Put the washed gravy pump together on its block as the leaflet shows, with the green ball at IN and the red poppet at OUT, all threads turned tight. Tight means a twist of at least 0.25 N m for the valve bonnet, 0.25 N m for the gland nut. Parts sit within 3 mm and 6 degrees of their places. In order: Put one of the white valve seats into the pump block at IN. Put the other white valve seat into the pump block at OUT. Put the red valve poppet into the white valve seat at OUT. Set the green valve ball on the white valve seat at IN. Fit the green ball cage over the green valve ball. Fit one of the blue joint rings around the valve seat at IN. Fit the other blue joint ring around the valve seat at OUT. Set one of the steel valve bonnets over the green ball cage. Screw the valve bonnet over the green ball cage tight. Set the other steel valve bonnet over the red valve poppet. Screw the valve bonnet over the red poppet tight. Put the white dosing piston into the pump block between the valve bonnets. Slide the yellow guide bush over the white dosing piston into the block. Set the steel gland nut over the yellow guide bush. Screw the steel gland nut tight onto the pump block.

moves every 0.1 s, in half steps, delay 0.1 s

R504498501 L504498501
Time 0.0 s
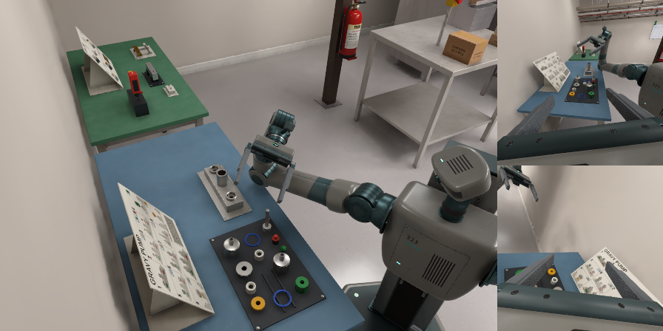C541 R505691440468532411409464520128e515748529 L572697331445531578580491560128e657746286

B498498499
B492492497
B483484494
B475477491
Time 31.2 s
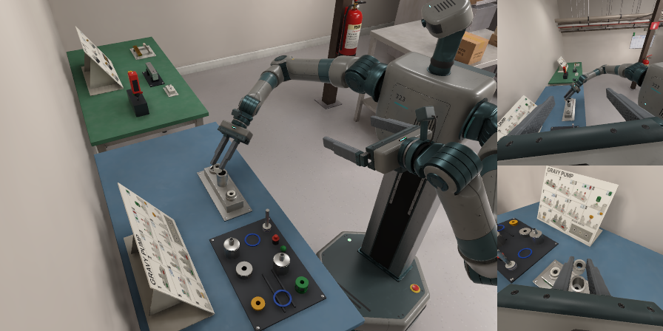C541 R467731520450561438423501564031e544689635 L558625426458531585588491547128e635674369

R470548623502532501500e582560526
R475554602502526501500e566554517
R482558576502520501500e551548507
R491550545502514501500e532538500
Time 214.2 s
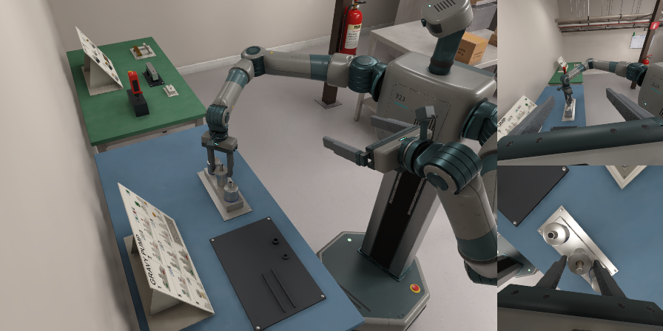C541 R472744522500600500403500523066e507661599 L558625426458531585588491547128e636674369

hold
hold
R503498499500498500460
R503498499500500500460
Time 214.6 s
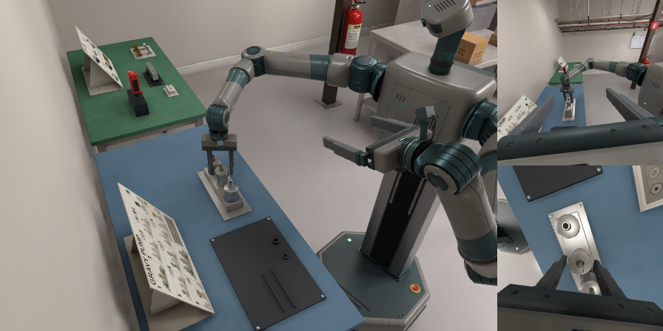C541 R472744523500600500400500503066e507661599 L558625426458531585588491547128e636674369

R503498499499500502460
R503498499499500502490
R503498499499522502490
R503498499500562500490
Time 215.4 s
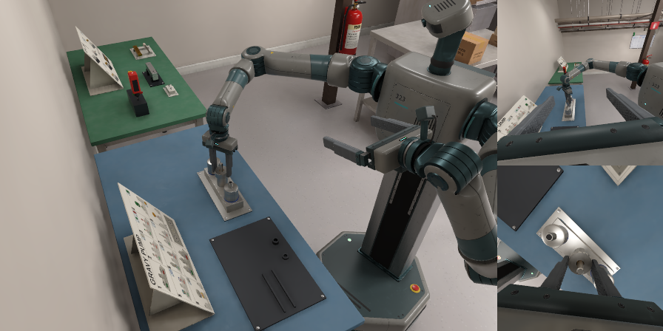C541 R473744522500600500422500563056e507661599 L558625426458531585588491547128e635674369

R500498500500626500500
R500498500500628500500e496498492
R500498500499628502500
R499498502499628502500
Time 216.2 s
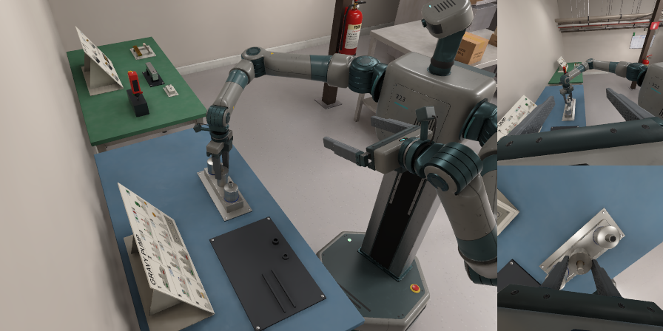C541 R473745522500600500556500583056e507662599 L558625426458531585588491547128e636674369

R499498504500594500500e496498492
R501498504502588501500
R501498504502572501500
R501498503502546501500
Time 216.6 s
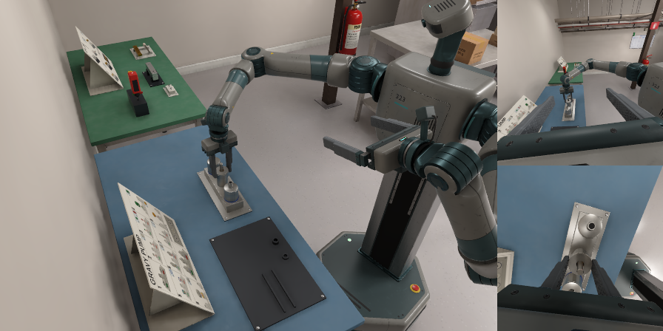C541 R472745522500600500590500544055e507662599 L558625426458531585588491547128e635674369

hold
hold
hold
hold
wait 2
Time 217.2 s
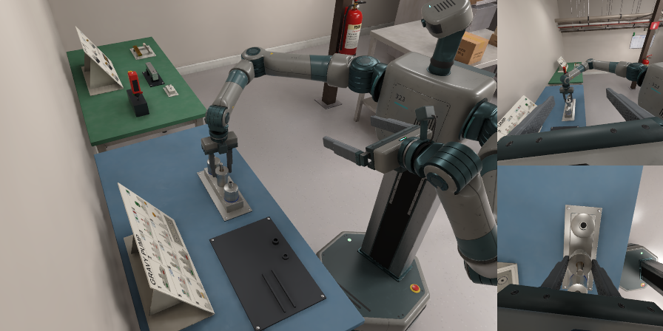C541 R472745522500600500593500537055e507662599 L558625426458531585588491547128e635674369

R505498498
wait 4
R505498498500520500500
R505498498498532499500
R504498499498532499500
hold
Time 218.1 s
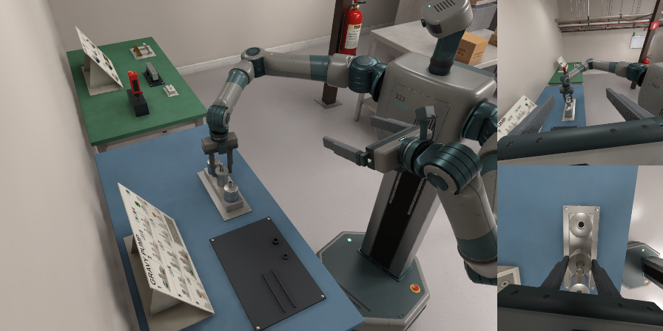C541 R472745522500600500596500527056e507662599 L558625426458531585588491547128e636674369

hold
hold
hold
R504498501502518501500
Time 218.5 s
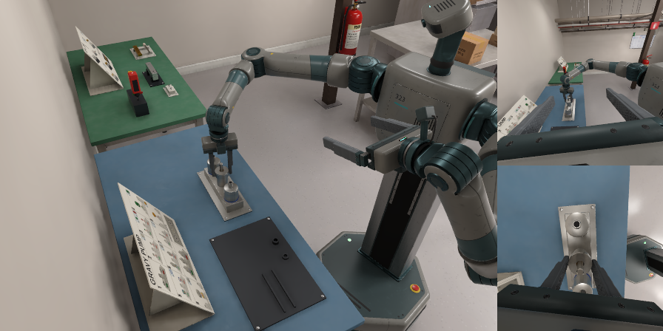C541 R472745522500600500598500522056e507662599 L558625426458531585588491547128e636674369

R504498501502532501500
R504498501500532500500
hold
hold
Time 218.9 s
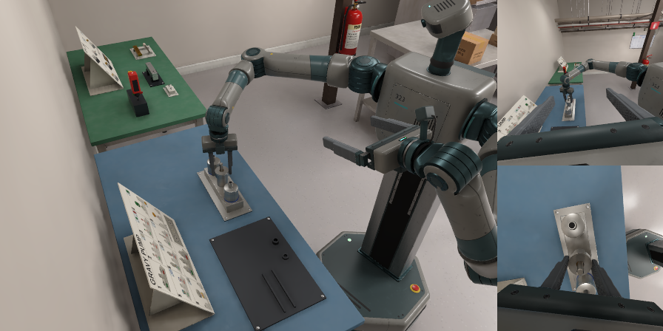C541 R472745522500600500600500508055e508662599 L558625426458531585588491547128e635674369

hold
hold
R504496499500502500511
hold
hold
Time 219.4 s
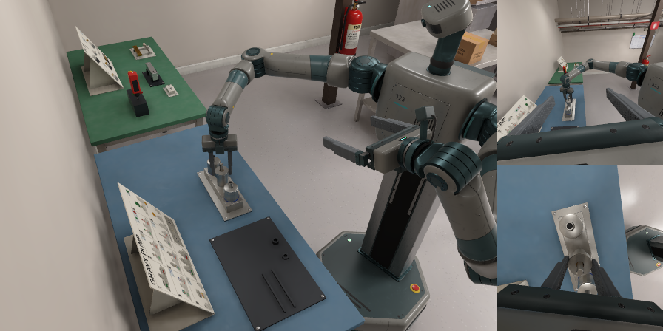C541 R472745522500600500600500507066e508662599 L558625426458531585588491547128e636674369

hold
R503498499500476500500
R503498499502434501500
R503498499502396501500
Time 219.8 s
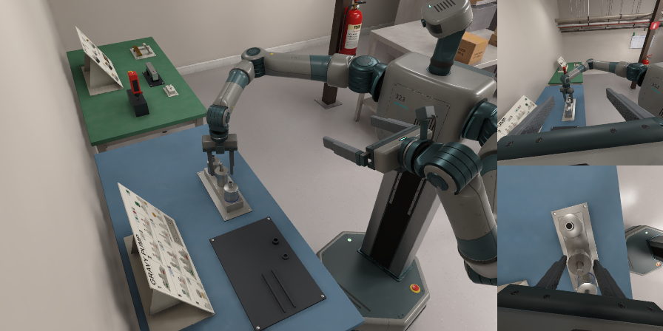C541 R472745522500600500599500513066e507662599 L558625426458531585588491547128e636674369

R503496499499376502500e496496492
R502496501500370500500
R502496501500368500500
R504498501500366500500
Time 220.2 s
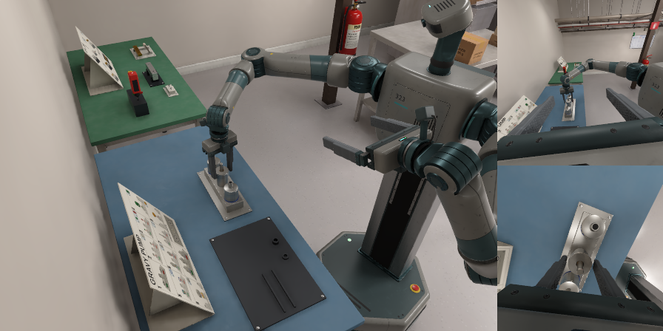C541 R472744522500600500566500575066e507662599 L558625426458531585588491547128e636674369

R504498499500366500500
R504498501500366500500e498496495
R502498501500366500500
R502498501499366502500
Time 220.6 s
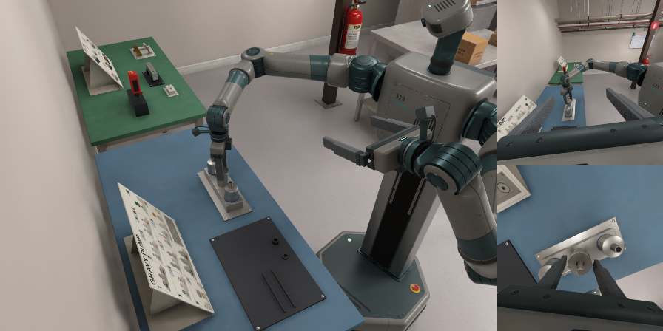C541 R472745522500600500493500600066e507661599 L558625426458531585588491547128e636674369

R503498499499368502500
R503496499500368500500
R503496499500368500500e496498492
R503498499500366500500
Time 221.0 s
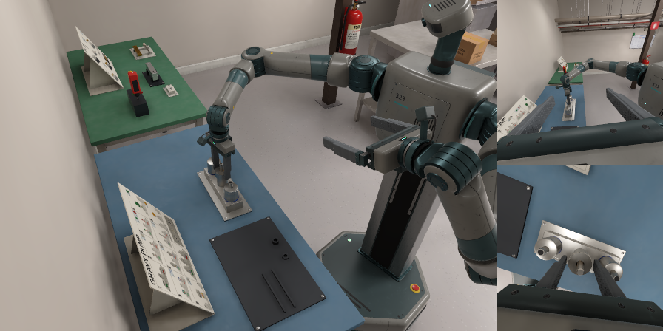C541 R472745522500600500431500573066e507661599 L558625426458531585588491547128e636674369

R503498499500366500500
R504496501500366500500
R504496501500368500500e496498492
R504496501500390500500
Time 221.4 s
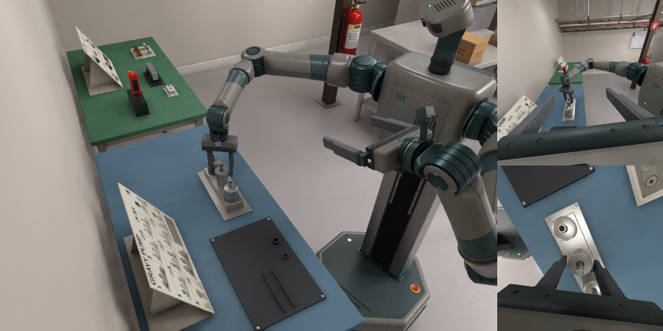C541 R472745522500600500400500493066e507661599 L558625426458531585588491547128e636674369

R503496499500432500500
hold
hold
R502498501500500500460
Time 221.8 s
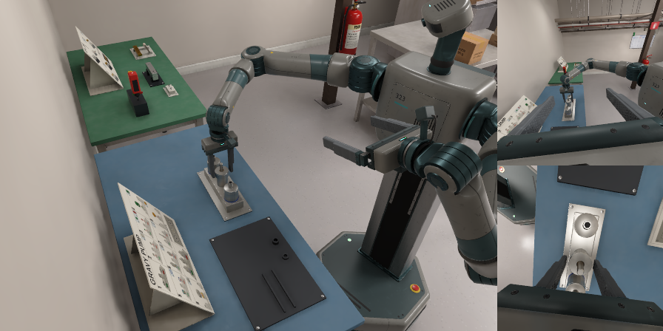C541 R472745522500600500411500455066e507661599 L558625426458531585588491547128e636674369

R502498501500500500460
R504498501499500502460
R504498501500500500490
R504498501500518500490
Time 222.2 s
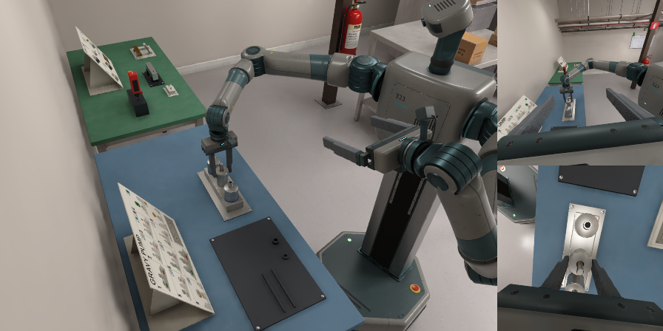C541 R472745522500600500411500455055e507661599 L558625426458531585588491547128e636674369

R504498501500550500490
R504498501500578500500
R504498501500590500500
R504498499500590500500e495500490
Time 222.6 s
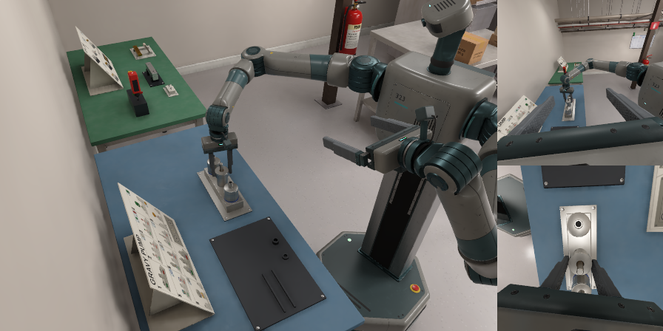C541 R472745522501600500401501488055e507661599 L558625426458531585588491547128e636674369

R504498499501588503500
R504498499500574500500
hold
R504496499500522500500
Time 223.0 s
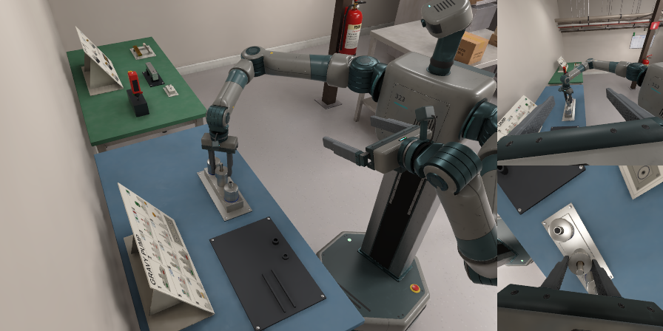C541 R472745522500600500405500530055e507661599 L558625426458531585588491547128e636674369

hold
hold
hold
R504496499500534500500
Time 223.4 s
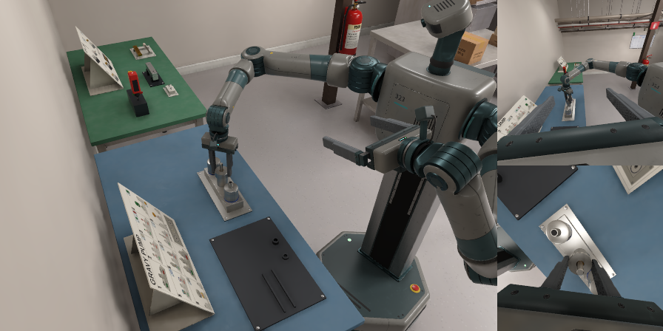C541 R472745522500600500405500532055e507661599 L558625426458531585588491547128e636674369

R504496499500566500500
R503496499500590500500
R504498499500594500500
R504498499500590500500e496498492
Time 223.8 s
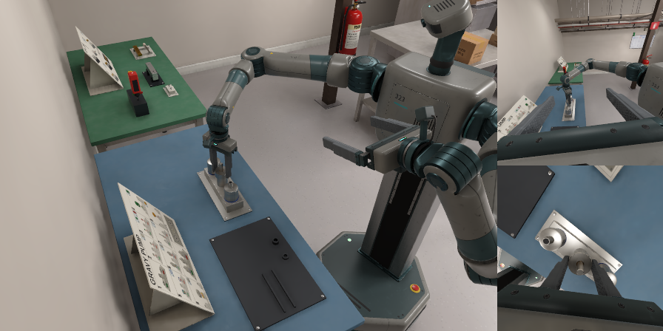C541 R472745522500600500426500567055e507661599 L558625426458531585588491547128e636674369

R504498501500584500500
R504496501500560500500
hold
hold
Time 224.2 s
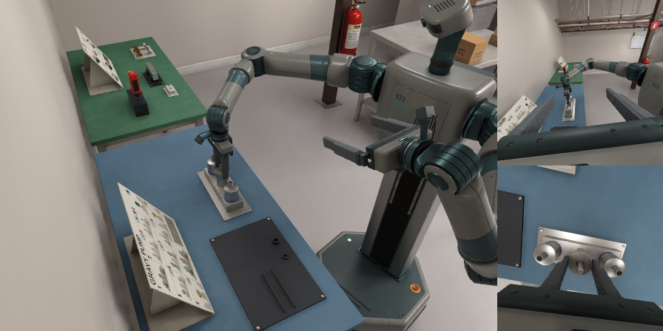C541 R473745522500600500456500590055e507661599 L558625426458531585588491547128e636674369

R503496499500504500500
hold
hold
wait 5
R503496499500534500500
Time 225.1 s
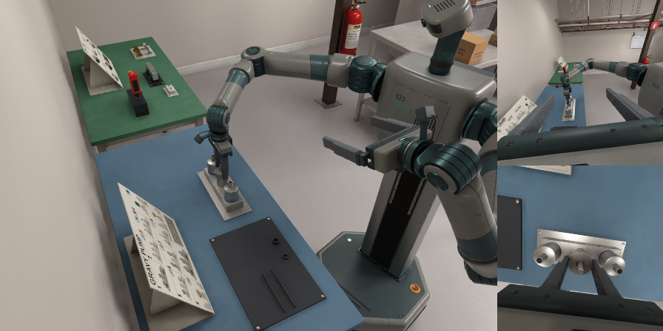C541 R472745522500600500457500590055e507661599 L558625426458531585588491547128e636674369

R503496499500568500500
R504496499500590500500
R504496499499594502500
R504496499500590500500
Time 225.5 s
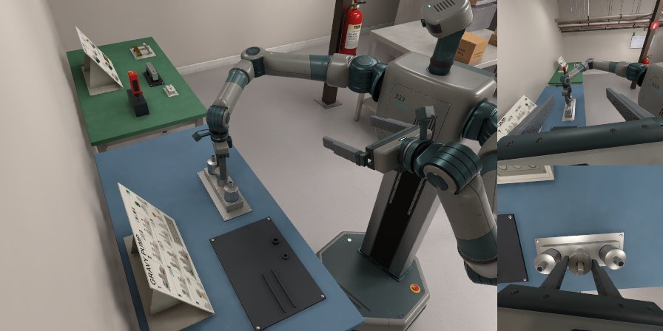C541 R472745522500600500490500600055e507662599 L558625426458531585588491547128e636674369

R504496499500582500500
R503496499500560500500
R502496501e496498492
R502496501500512500500e496496492
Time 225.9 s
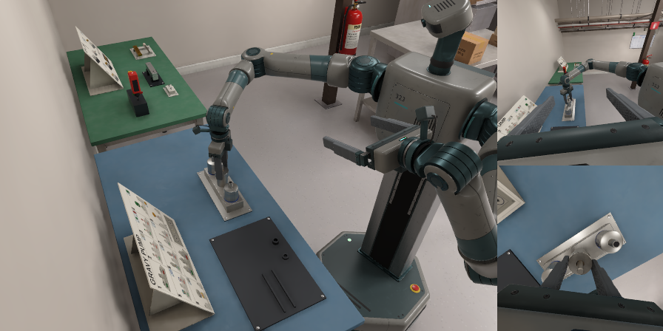C541 R473745522500600500532500595055e507662599 L558625426458531585588491547128e636674369

hold
hold
hold
R502496501500520500500
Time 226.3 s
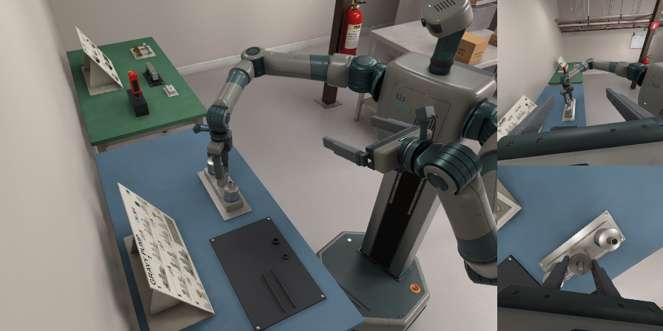C541 R472745522500600500534500594055e507661599 L558625426458531585588491547128e636674369

R502496501500534500500
R502496501500534500500
hold
hold
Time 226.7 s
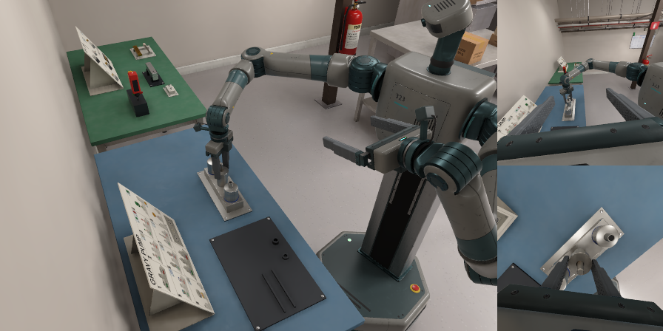C541 R472745522500600500547500588056e507662599 L558625426458531585588491547128e636674369

R504498499
hold
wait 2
R504498499500518500500
R504498499500532500500
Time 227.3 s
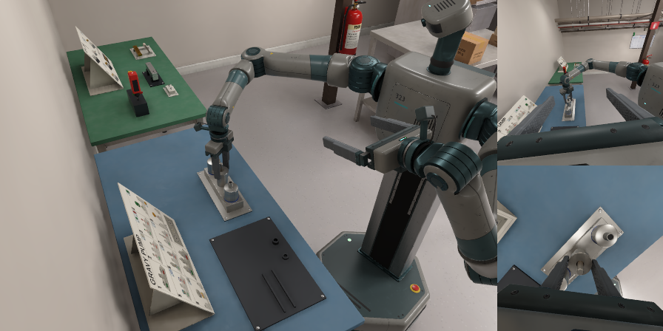C541 R472745522500600500550500587056e507662599 L558625426458531585588491547128e636674369

R504498501500532500500
hold
hold
hold
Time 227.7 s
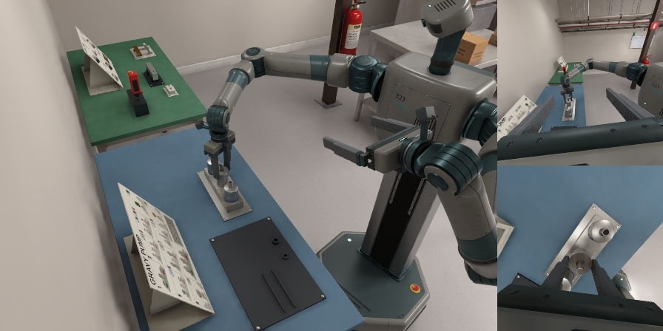C541 R473745522500600500560500580055e507662599 L558625426458531585588491547128e636674369

hold
R502498501500518500500
R502498501500532500500
R502498501500532500500
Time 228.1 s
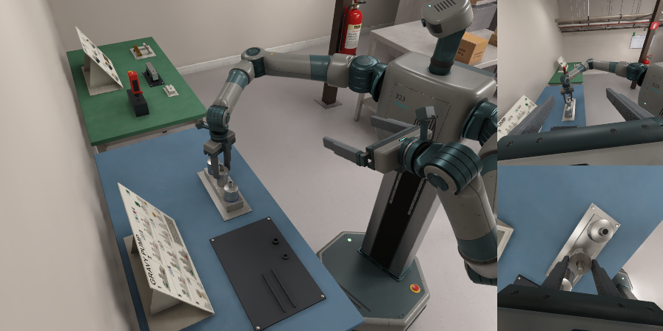C541 R472745522500600500567500575055e507662599 L558625426458531585588491547128e636674369

hold
hold
hold
hold
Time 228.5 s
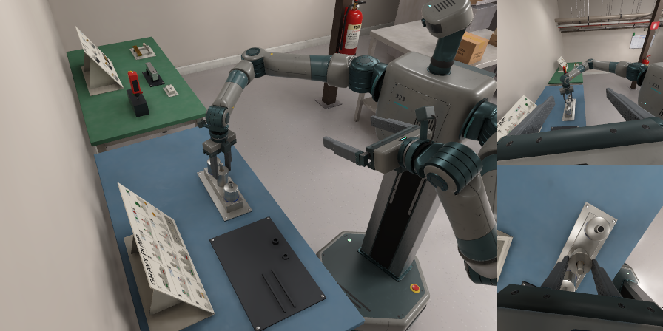C541 R472745522500600500571500570055e507662599 L558625426458531585588491547128e636674369

hold
R504496501499504502512
hold
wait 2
R503494499
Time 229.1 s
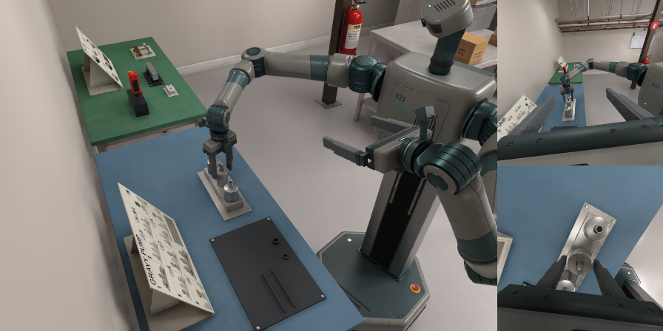C541 R473745522500600500572500569067e508662599 L558625426458531585588491547128e636674369

R503476499
R503454499
R508422501500498500500
R518402502500496500500e500464506
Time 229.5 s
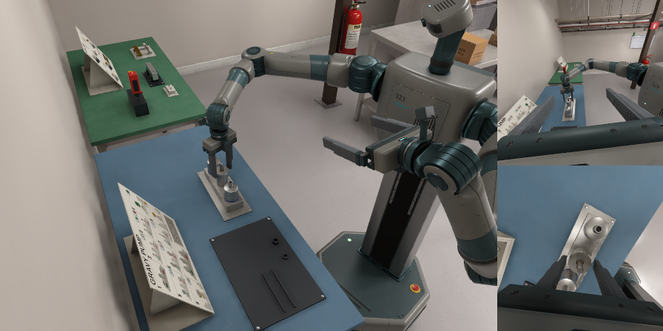C541 R472740522500600499572501569067e508660600 L558625426458531585588491547128e636674369

R544398509502490501500e507464517
R571410516502482501500
R596426523503476499500
R605438526501472498500
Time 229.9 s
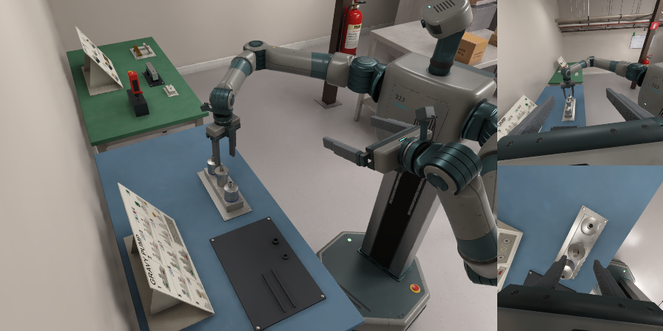C541 R480724524499600500567501574067e510655605 L558625426458531585588491547128e635674369

R600452524501474498500
R585462519501478498500
R563472513501484498500
R542482508501490498500
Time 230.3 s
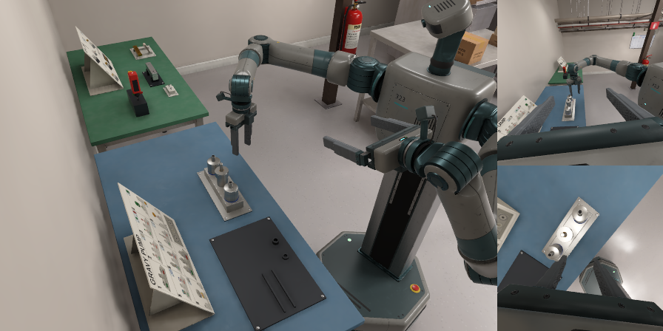C541 R496716527499600500556501583067e514653611 L558625426458531585588491547128e635674369

R524490504501494498500
hold
hold
hold
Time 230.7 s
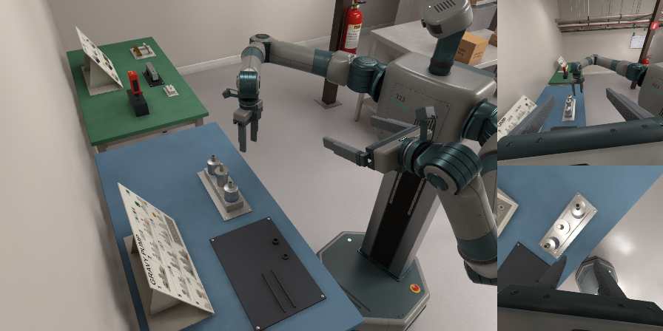C541 R499715528500600500553500585067e514653612 L558625426458531585588491547128e635674369

hold
hold
hold
R504498501
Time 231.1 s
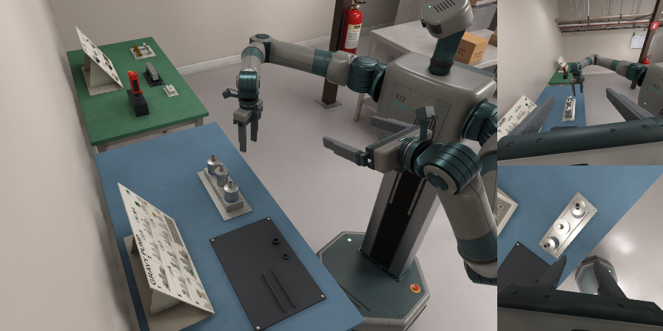C541 R499715528500600500553500585067e514653612 L558625426458531585588491547128e635674369

hold
hold
hold
hold
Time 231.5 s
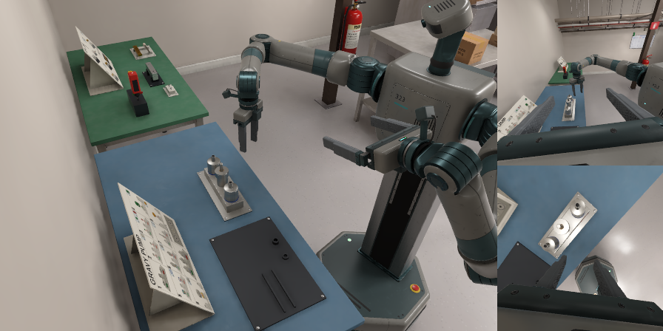C541 R499715528500600500553500585067e514653612 L558625426458531585588491547128e635674369

done
